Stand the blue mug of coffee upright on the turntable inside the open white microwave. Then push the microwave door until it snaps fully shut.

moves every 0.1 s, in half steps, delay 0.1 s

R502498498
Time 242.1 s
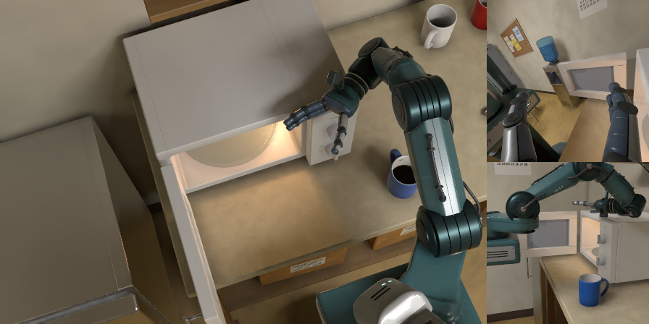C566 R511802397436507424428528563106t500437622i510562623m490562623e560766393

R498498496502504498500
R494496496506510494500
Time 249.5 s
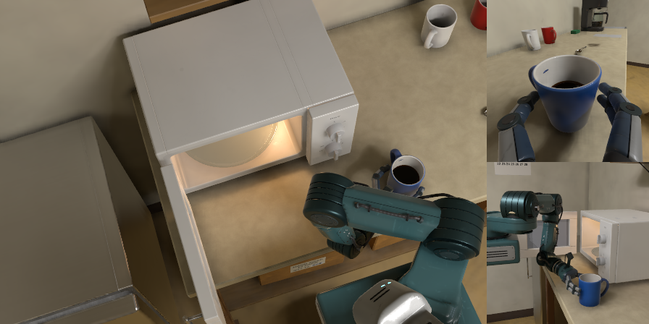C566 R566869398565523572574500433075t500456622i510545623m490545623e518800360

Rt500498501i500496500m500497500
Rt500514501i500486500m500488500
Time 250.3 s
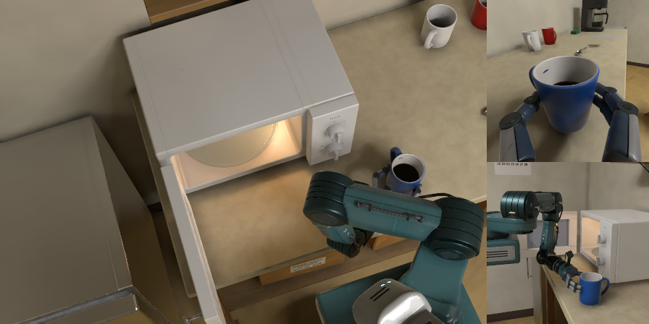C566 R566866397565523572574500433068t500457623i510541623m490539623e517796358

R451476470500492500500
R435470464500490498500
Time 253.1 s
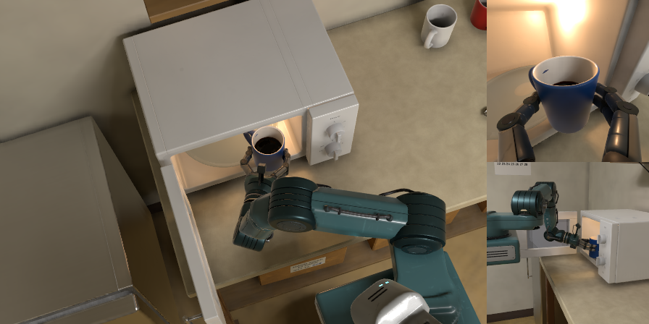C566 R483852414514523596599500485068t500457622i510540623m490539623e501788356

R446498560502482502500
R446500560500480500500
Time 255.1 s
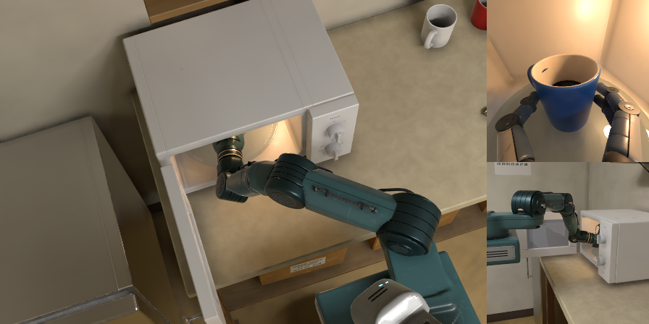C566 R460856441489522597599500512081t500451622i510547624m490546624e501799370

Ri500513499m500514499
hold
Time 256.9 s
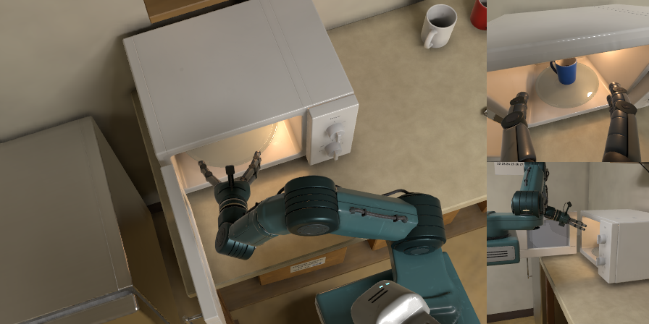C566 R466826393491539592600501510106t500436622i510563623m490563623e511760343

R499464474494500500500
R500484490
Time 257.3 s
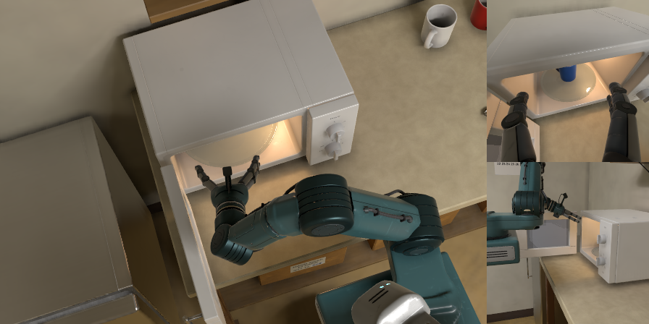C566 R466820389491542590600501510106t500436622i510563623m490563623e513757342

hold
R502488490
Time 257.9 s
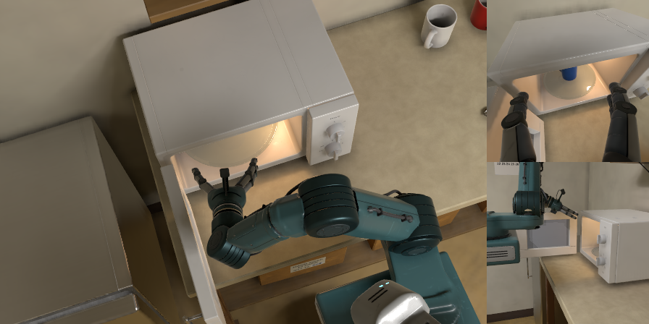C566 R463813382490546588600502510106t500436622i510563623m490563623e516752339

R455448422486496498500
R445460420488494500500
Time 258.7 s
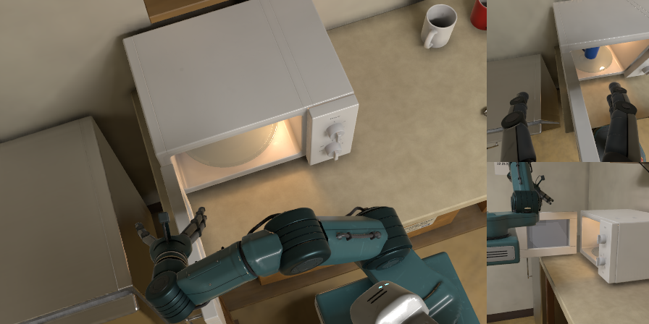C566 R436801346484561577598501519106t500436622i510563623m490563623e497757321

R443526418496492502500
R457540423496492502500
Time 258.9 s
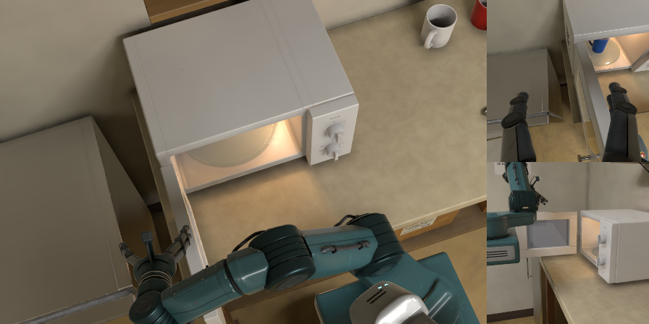C566 R429803337482562576598502521106t500436622i510563623m490563623e491761315

R474552431496494502500
R500556448496496502500e485534469
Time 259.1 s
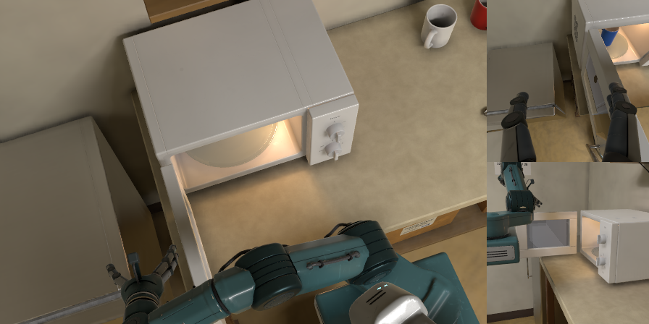C566 R424808329480563575597502524106t500436622i510563623m490563623e487765310

R529554467e506522486
R550544488
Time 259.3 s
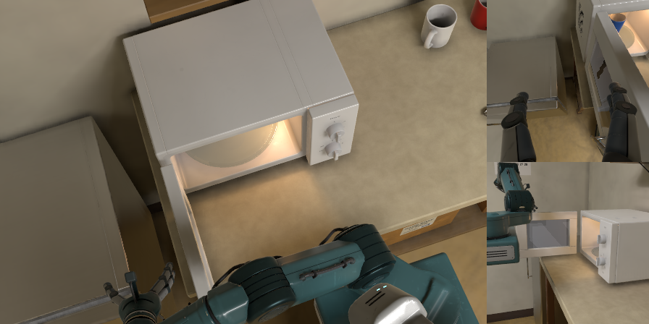C566 R425815323479564574597503525106t500436622i510563623m490563623e489767308

R562532502498500498500
R570520516
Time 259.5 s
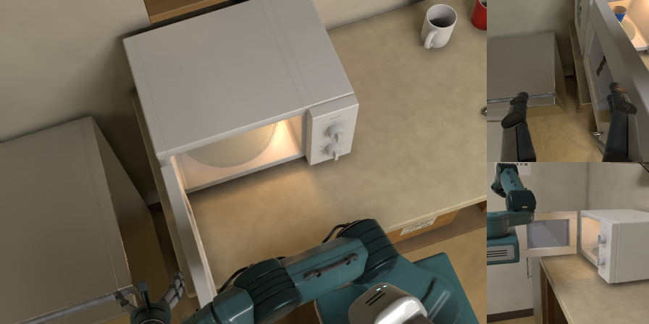C566 R431819322479564574597503525106t500436622i510563623m490563623e492766310

R579512529500502496500
R587508539i500502499
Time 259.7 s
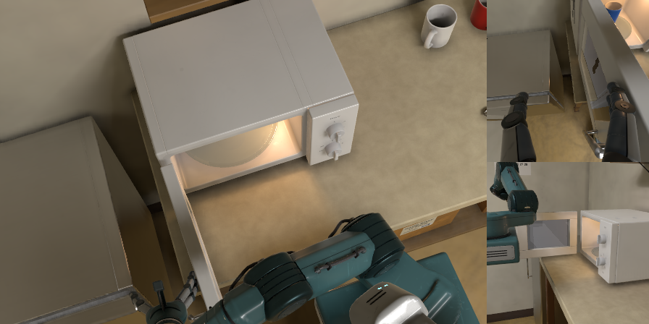C566 R438821324479565573597503525106t500436622i510561624m490562623e498763313

R590504551500502496500
R588502561i500502499
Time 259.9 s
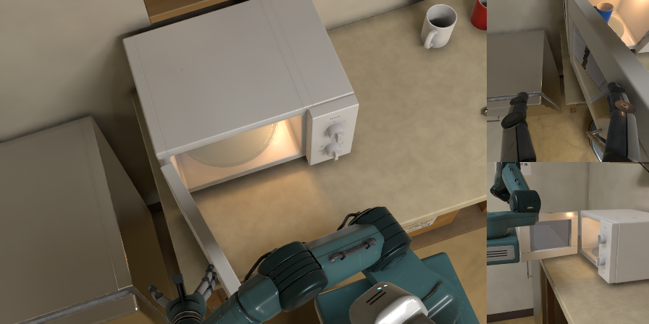C566 R448822329480565574597502525106t500436622i510561624m490562623e505758317

R584502569
R577502579500500498500
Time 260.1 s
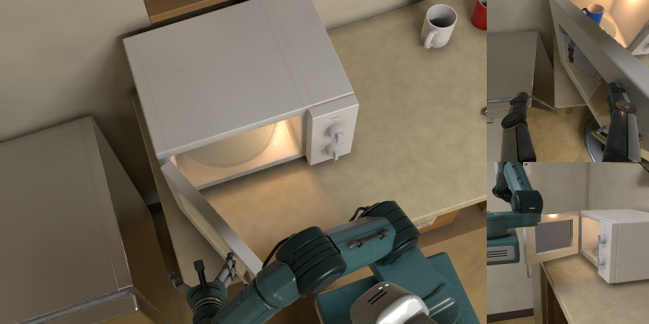C566 R458823336480565574597501525106t500436622i510562624m490562623e513754322

R569500584500498498500
R559500590500496498500
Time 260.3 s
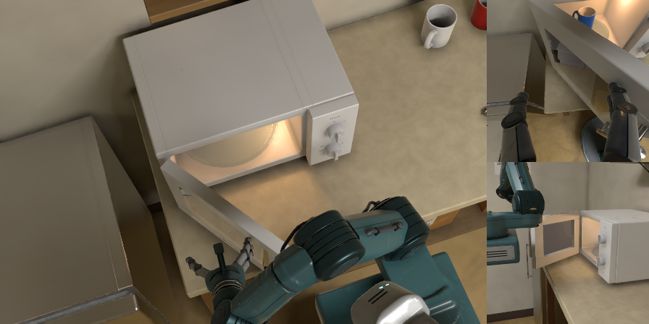C566 R466823346480565574597500526106t500436622i510562623m490562623e520751328

R551500596500496498500
R541498599500496500500
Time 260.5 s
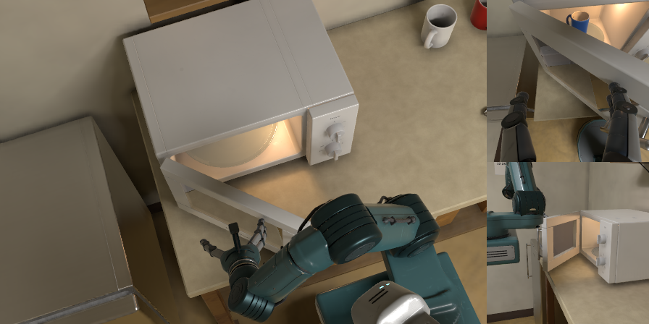C566 R472823356479565573596500528106t500436622i510563623m490562623e525748333

R533498601500494500500
R523498597500492500500
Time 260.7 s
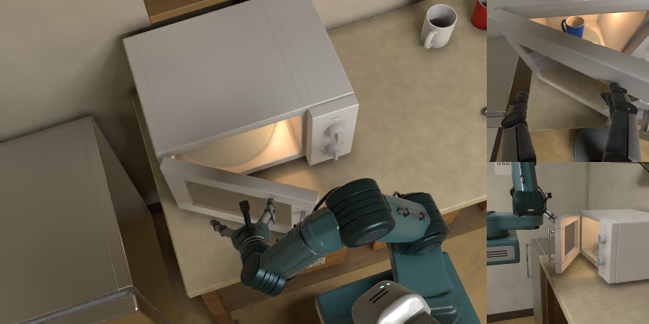C566 R476823367478565573596500529106t500436622i510563623m490562623e530747339

R513498586500492500500
R506498574502492502500
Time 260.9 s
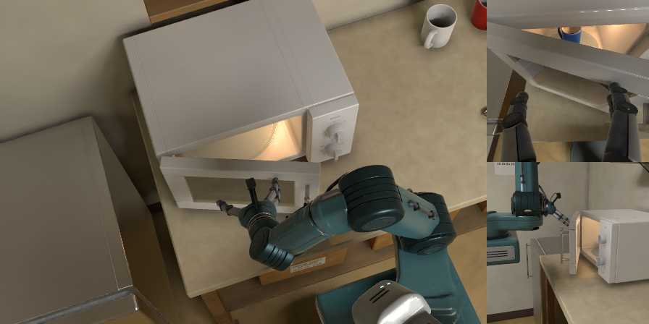C566 R477823378476565572595500532106t500436622i510563623m490563623e533746343

R502498560502494502500
R502498546500496502500
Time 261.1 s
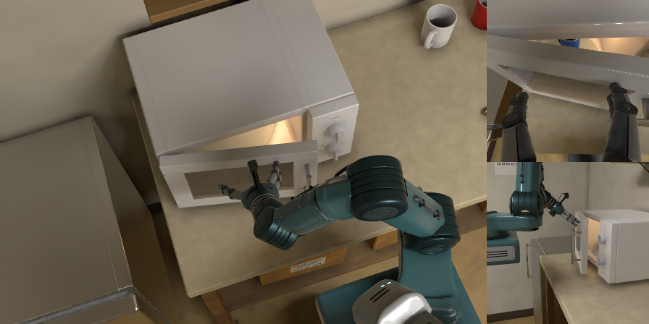C566 R478823386473565572594500535106t500436622i510563623m490563623e534746346

R503498538500496502500
R501498530
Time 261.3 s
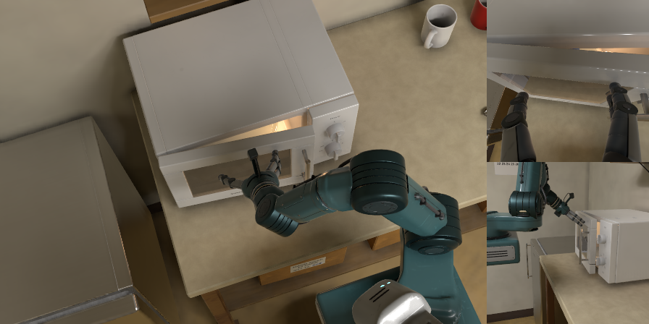C566 R477823391472565571593501536106t500436622i510563623m490563623e535747348

R501498524500496500500
R502498514
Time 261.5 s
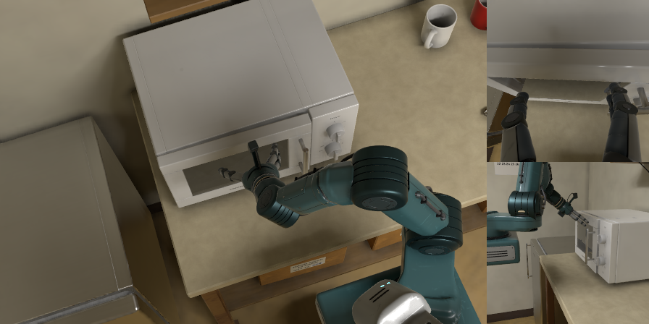C566 R477823394471565571593501537106t500436622i510563623m490563623e536747350

hold
hold
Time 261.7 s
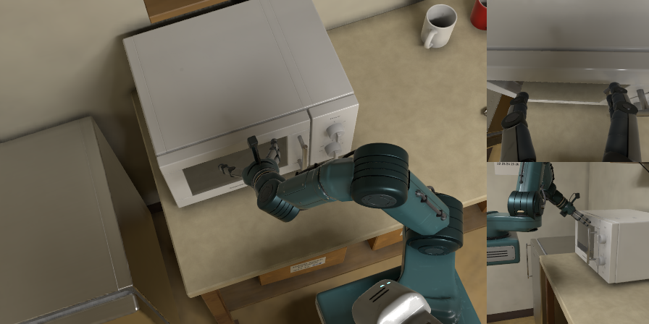C566 R477823396471565570592500538106t500436622i510563623m490563623e536747350

R502498498
hold
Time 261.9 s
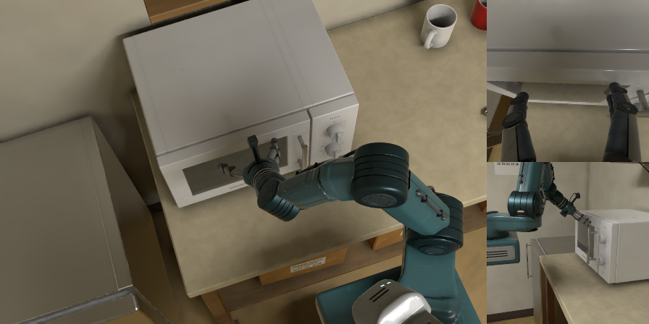C566 R477823395470565570592501538106t500436622i510563623m490563623e536747350

R506492488
R511482472502500502500
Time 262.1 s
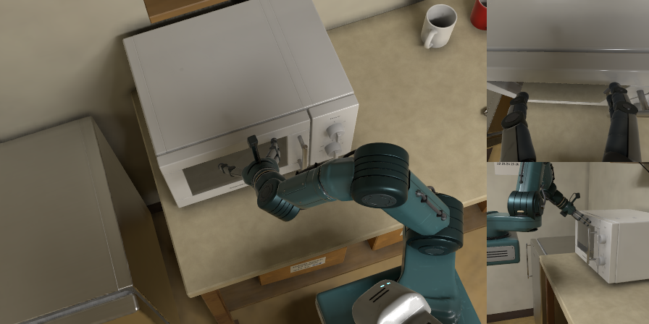C566 R477823395471565570592501538106t500436622i510563623m490563623e536746349

R517472455
R522464439
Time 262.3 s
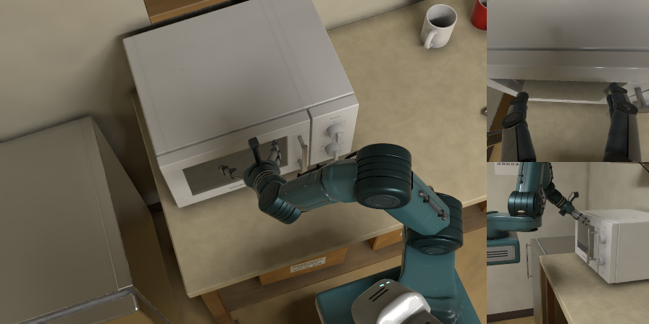C566 R478820392470564571592501538106t500436622i510563623m490563623e539744347

R522464439
R518470451500500498500
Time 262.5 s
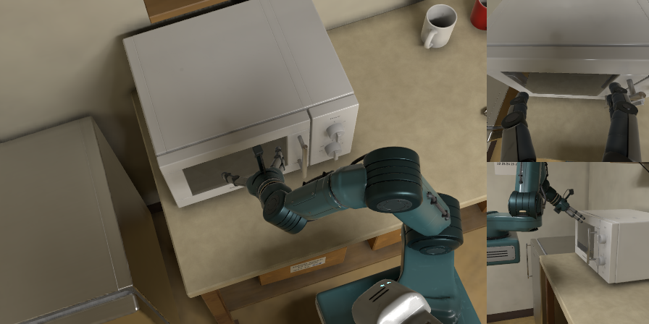C566 R480817386470564571592501539106t500436622i510563623m490563623e541743346

R513480466
hold
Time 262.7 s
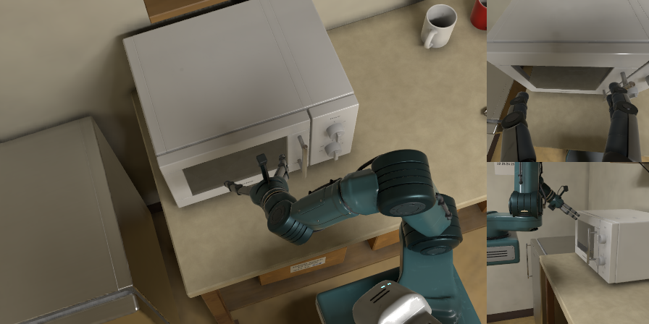C566 R482813380470564571592501539106t500436622i510563623m490563623e545741344

hold
hold
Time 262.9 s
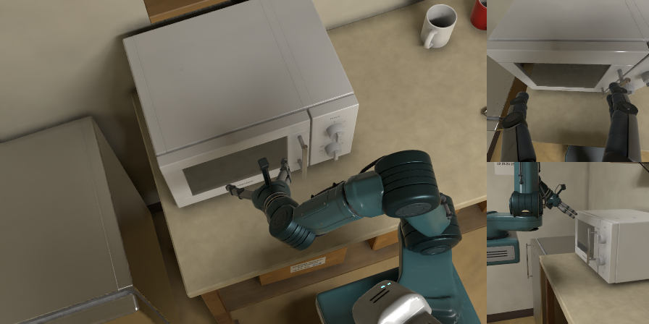C566 R482813379470564571592500539106t500436622i510563623m490563623e545741344

hold
hold
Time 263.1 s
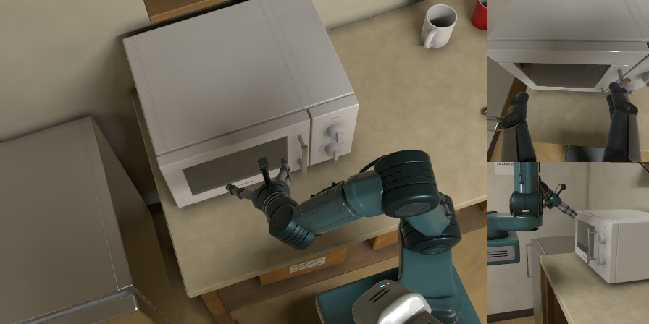C566 R482813379470564571592500539106t500436622i510563623m490563623e545741344

hold
hold
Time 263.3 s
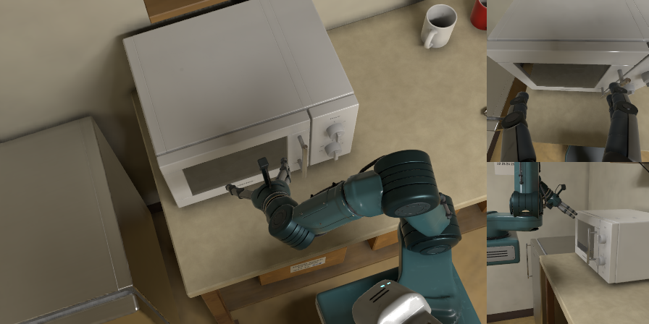C566 R482813379470564571592500539106t500436622i510563623m490563623e545741344

hold
hold
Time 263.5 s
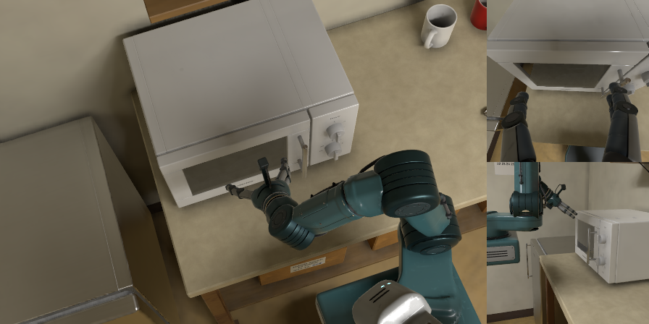C566 R482813379470564571592500539106t500436622i510563623m490563623e545741344

hold
hold
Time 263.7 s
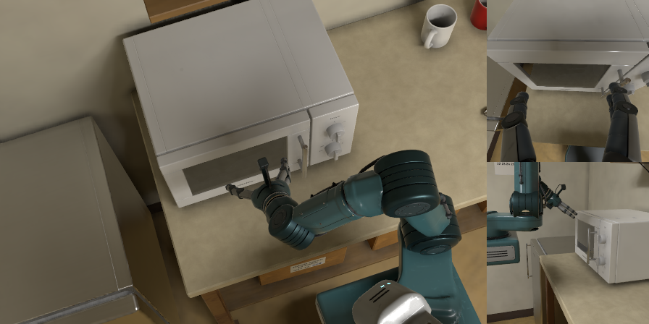C566 R482813379470564571592500539106t500436622i510563623m490563623e545741344

hold
hold
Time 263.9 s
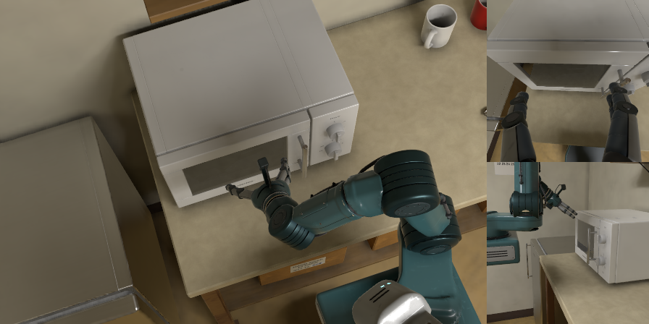C566 R482813379470564571592500539106t500436622i510563623m490563623e545741344

hold
hold
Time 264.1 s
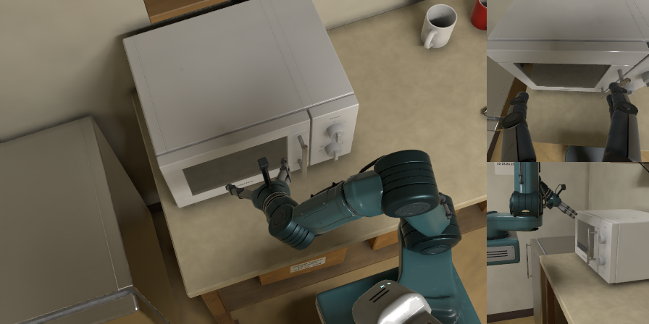C566 R482813379470564571592500539106t500436622i510563623m490563623e545741344

hold
hold
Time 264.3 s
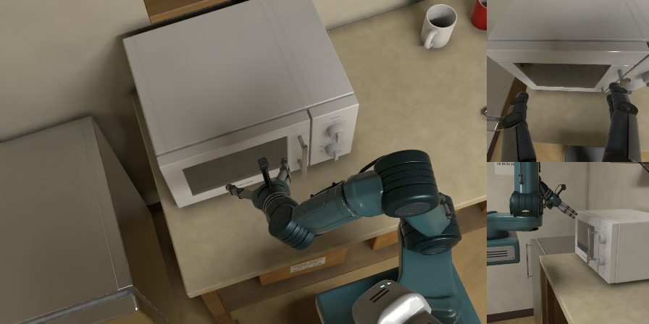C566 R482813379470564571592500539106t500436622i510563623m490563623e545741344

done
